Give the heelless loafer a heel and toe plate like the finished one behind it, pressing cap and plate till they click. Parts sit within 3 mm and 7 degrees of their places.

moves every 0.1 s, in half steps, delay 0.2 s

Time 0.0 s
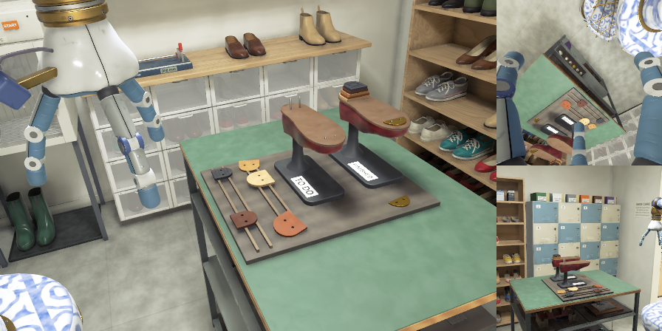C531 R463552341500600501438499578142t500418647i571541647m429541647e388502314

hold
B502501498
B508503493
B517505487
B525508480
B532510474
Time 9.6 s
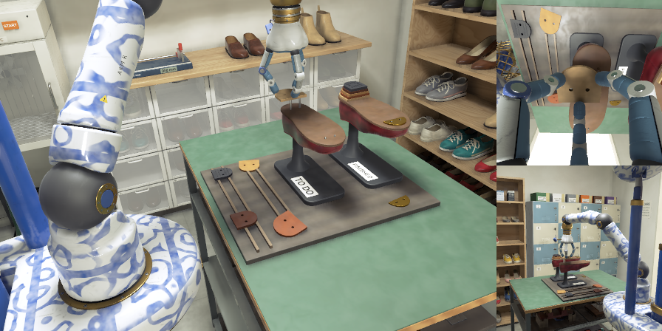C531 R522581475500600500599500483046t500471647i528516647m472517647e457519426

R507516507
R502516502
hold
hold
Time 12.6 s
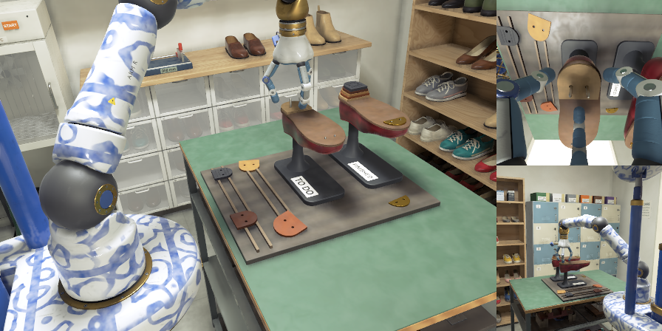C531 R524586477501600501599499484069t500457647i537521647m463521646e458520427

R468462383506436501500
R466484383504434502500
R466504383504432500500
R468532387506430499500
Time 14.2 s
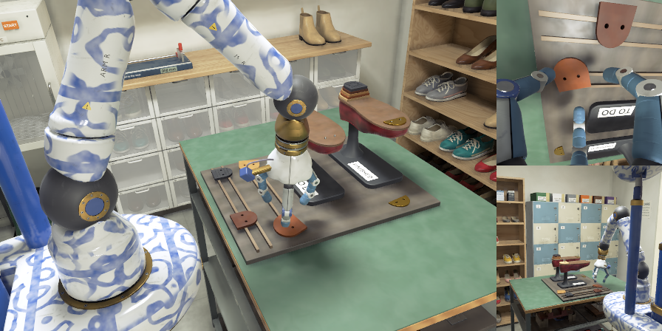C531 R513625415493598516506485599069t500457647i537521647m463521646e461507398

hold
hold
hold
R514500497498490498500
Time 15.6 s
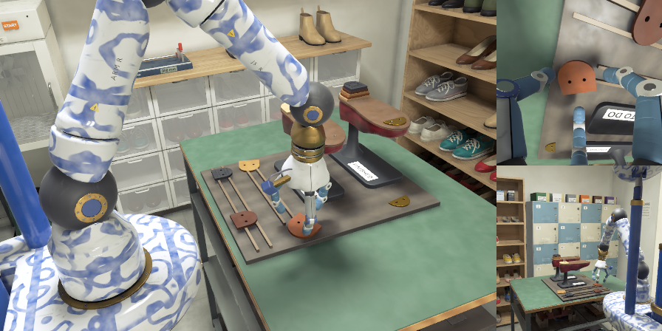C531 R521627413495599513490487599069t500457647i537521647m463521646e465509399

R500526500t500505500i496497500m504498500
R500522500t500505500i496497500m504498500
R500514500500498500500t500505500i496497500m504497500
Rt500505500i495498500m504497500
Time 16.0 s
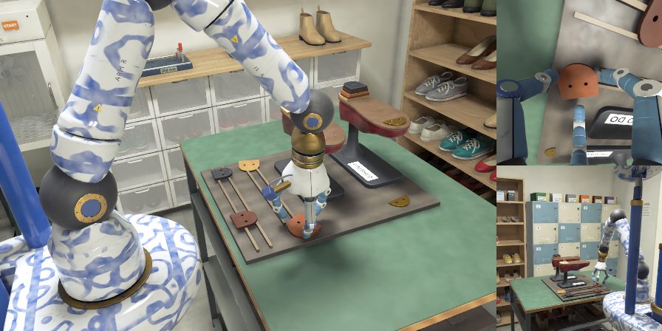C531 R520631413495599513490487599059t500463647i533519647m467519647e468511401

Rt500505500i495498500m504498500
Rt500505500i495498500m504498500
Rt500505500i496497500m504498500
Rt500505500i496497500m505497500
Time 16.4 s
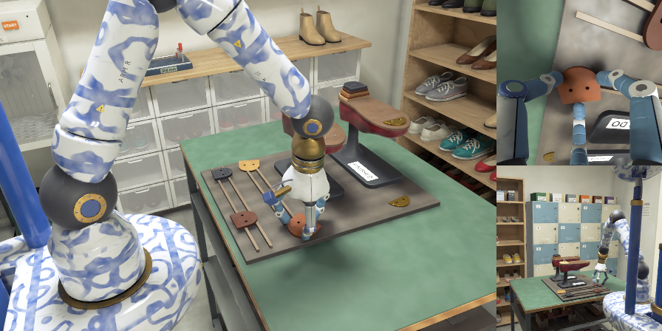C531 R521632413495599512489487599048t500469647i527516647m471516647e469511401

Rt500505500i495497500
Rt500501500i499499500m501499500
Rt500505498i495497498m506497498
Rt500508497i490494496m510494496
Rt500510496i487493495m513493495
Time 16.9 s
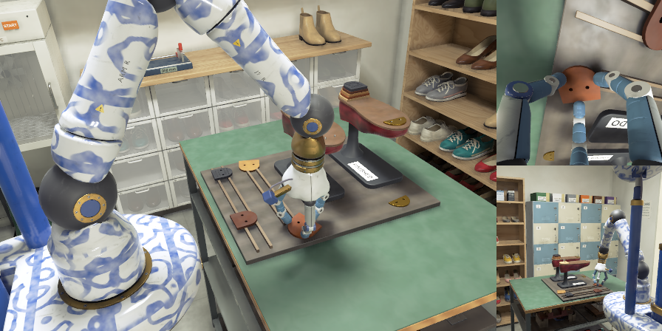C531 R521632413495599513489487599043t500472647i525515647m473516647e468511401

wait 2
R500482500
R496458502498506502500
R477430512494532503500
R458414522492560505500
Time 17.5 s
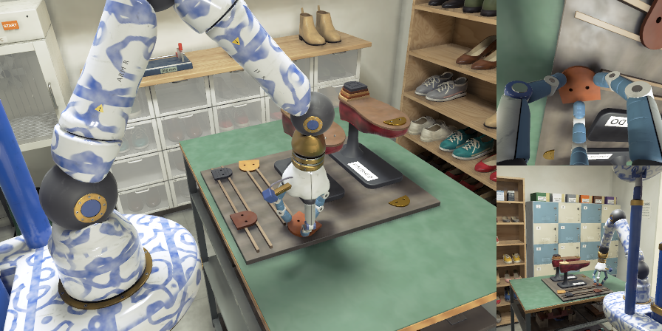C531 R520628413494599512491487599043t500472647i525515647m473516647e466509400

R459402530490576505500
R473400535493576507500
R490396543493576507500
R499396548492576505500
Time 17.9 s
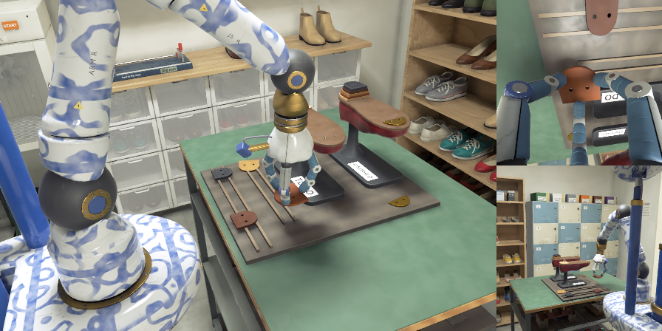C531 R513609419497599510538492592043t500472647i525515647m473516647e450502394

R507402554492576505500
R514410561492576505500e492504523
R519428572494576503500e504510544
R521448586494576503500e512518561
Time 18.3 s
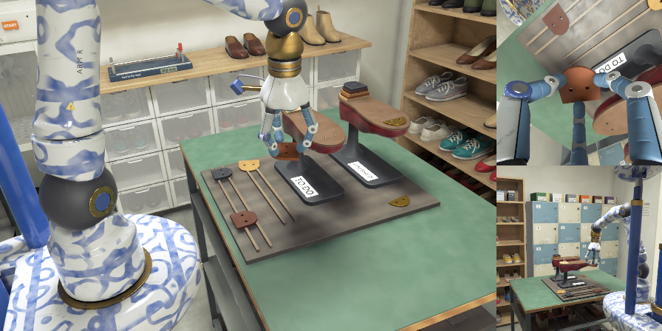C531 R515589429498600507580498560043t500472647i525515647m473516647e446501394

R522470598496576500500
R525488606496574500500
R525498610496572500500
R527502606496570500500
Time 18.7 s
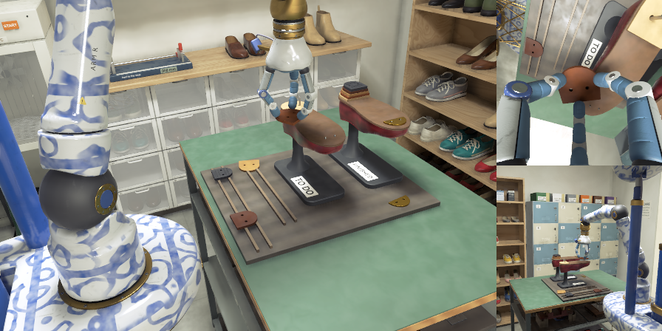C531 R519581448499600503600500510043t500472647i525515647m473516647e449507408

R520504582498554498500
R514502555500536498500
R507500527502518498500
hold
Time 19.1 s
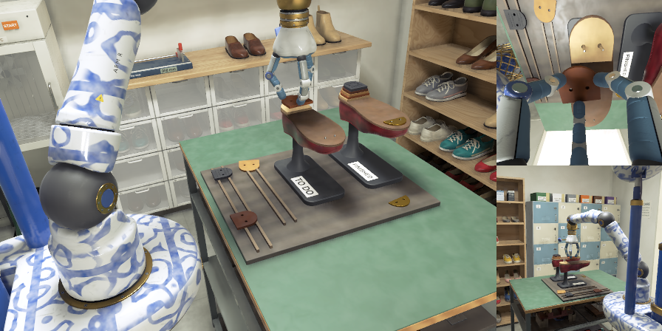C531 R524581466500600501595500470043t500472647i525515647m473516647e455516423

R500500502
R500500500500500500500
hold
R500500502
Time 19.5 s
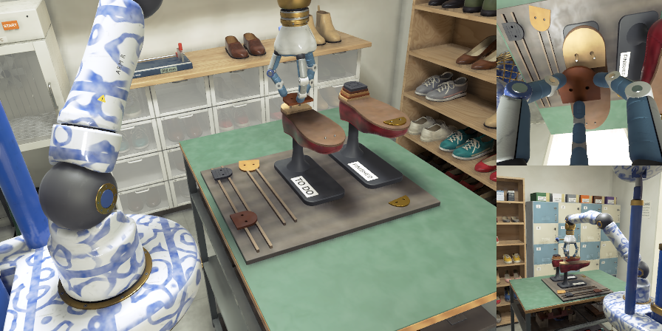C531 R524581467501600501594500467043t500472647i525515647m473516647e455517423

R499498514
R499500530
R500502542
R501502546
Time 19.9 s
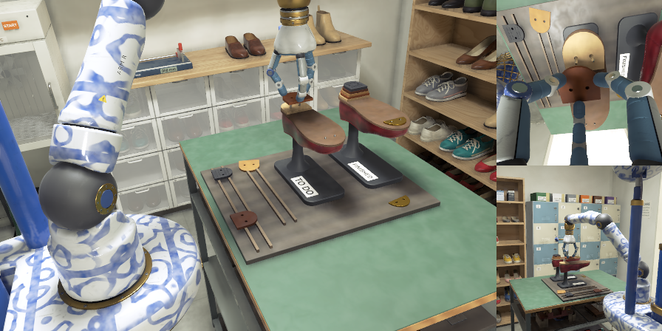C531 R524581470501600501595500467043t500472647i525515647m473516647e456518425

R501506532
R499514514
R498522502
R500526500
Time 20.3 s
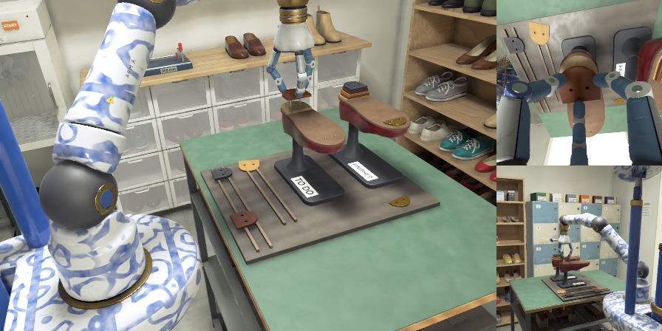C531 R524583477501600501594500467043t500472647i525515647m473516647e458522429

R500526500
R500524500
R500514500
hold
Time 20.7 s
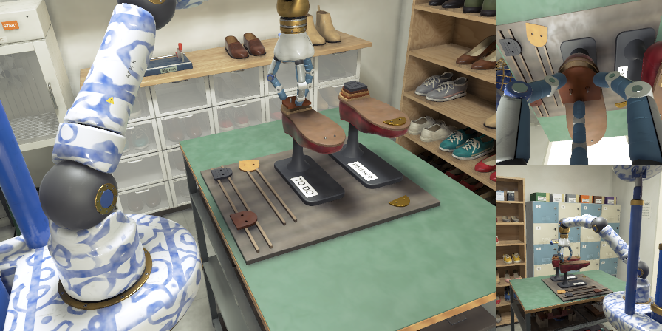C531 R524588477501600501594500467043t500472647i525515647m473516647e458522430

R500500500
hold
Ri488492495m513493495
Rt500504498i493495497m508496497
R500498500t500494500i503501499m499501499
Rt500488500i510505500m492505500
Rt500487500i511506500m491506500
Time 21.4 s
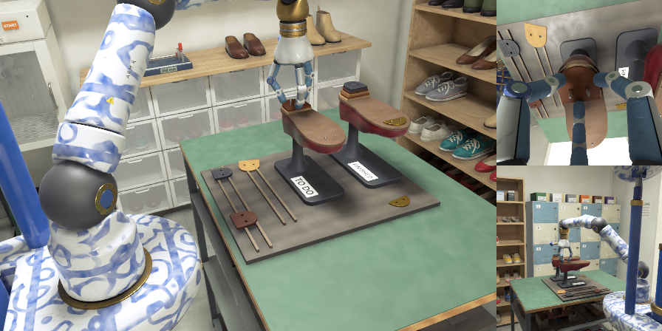C531 R524589477501600501594499467043t500471646i525515647m473515647e458523430

hold
Rt500497500i504502500m497502500
hold
hold
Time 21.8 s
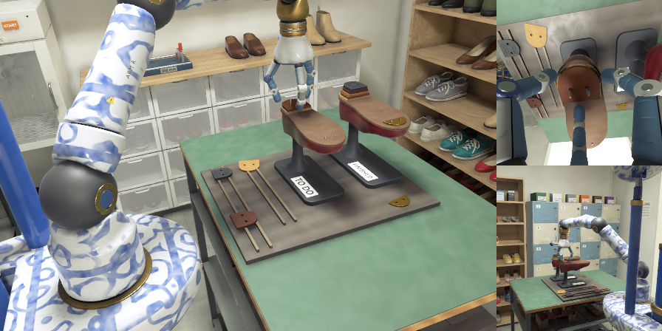C531 R524589477501600501594500467066t500459647i536520647m464521647e458523430

R500498500
R500494500
R500484498
R492474501500504500500
R453480513500522500500e464486502
R412498527500540500500e434480505
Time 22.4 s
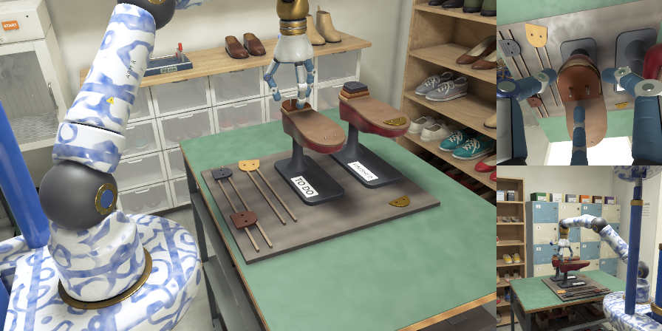C531 R524586477501600501594499467066t500459647i536520647m464521647e457522429

R391520533498554500500
R397544531498560500500
R418572524500560502500
R438594518500558502500
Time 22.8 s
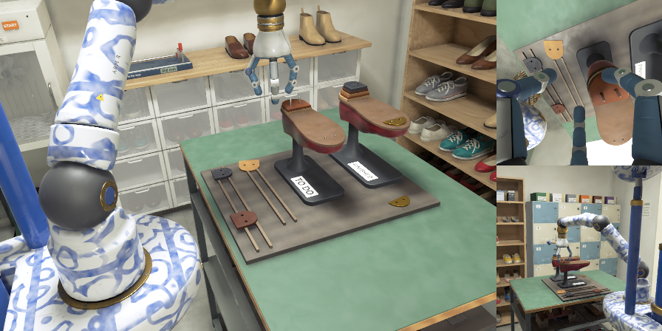C531 R507588482501600501580500440066t500459647i536520647m464521647e443518430

R457606508500554500500
R468612501500552500500
R481608490500550500500
R492596483500544500500e487530531
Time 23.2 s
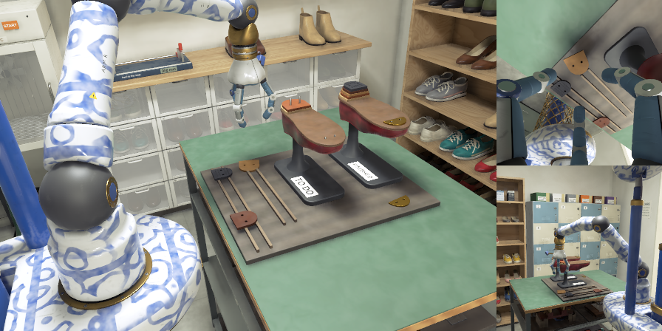C531 R495608486501600500550500413066t500459647i536520647m464521647e436522435

R498574482500534500500
R499548486500522500500
R499522492500510500500
hold
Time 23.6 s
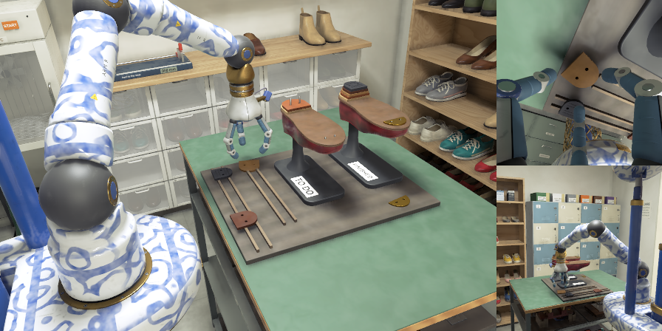C531 R493626483500600500522500403066t500459647i536520647m464521647e434527440

hold
hold
hold
R504510498502502500500t500503500i497499500m503498500
R508522495t500505500i495497500m504497500
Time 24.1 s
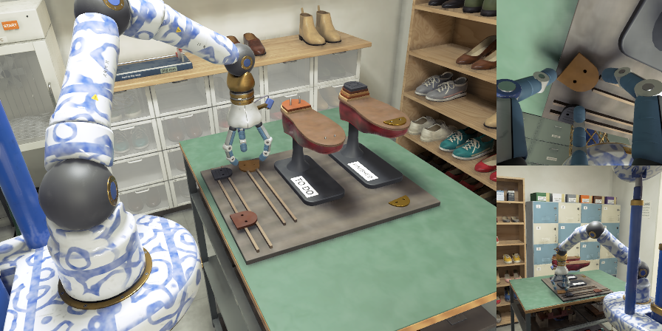C531 R493628482500600500520500402066t500459647i536520647m464521647e434527440

R508526497t500505500m505497500
R504522500t500505500i495497500m505497500
R500512500t500505500i495497500m505497500
Rt500505500i495497500m505497500
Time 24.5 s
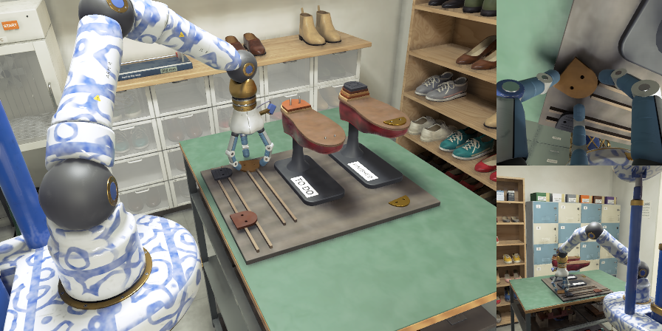C531 R494632482501600500519500402055t500464647i531518647m469518647e436529442

Rt500505500i495497500m505497500
R500500500t500505500i495497500m505497500
Rt500505500i495497500m505497500
Rt500505500i495497500m506497500
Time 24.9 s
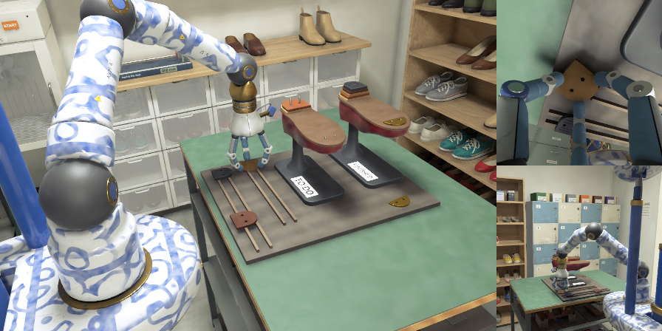C531 R494633481501600501519500402044t500470647i526515647m474515647e436529442

Rt500501500i495497500m503499500
Rt500504499i495497498m505497498
Rt500507497i491495496m510495496
Rt500510496i487493494m514493494
hold
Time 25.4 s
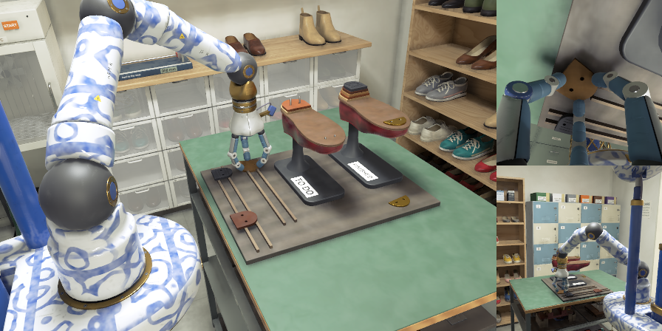C531 R494633481501600501519500402040t500472647i524514647m475514648e436529442

Rm513492494
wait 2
R500484500
R500464500500494500500
R504448500500464500500
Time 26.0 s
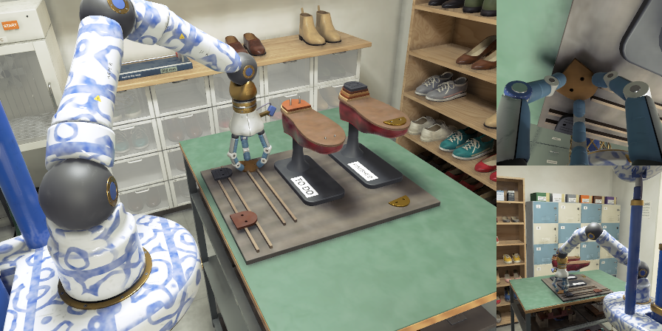C531 R494632482501600501519500402040t500472647i524513647m475514647e435529441

R508444501500432500500
R512446501500420500500
R510448499500424500500
R508448501500426500500
